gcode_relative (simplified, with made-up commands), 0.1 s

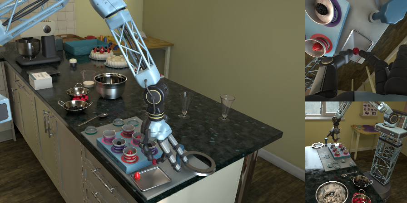R 561 -439 107, 0 -5 -100, 14 -99 5, 15, tips 0 -20 176, 30 121 161, 0 18 178, -30 118 163. Camera -228 -998 782, 73 55 -41, 61 -79 5

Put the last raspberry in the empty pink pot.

G91 G1 X1.9 Y22.2 Z10.3 A0.0 B0.0 C3.7 S11.3
M100 (index) 0.0 1.6 -2.2
M100 (ring) 0.0 -1.6 1.2
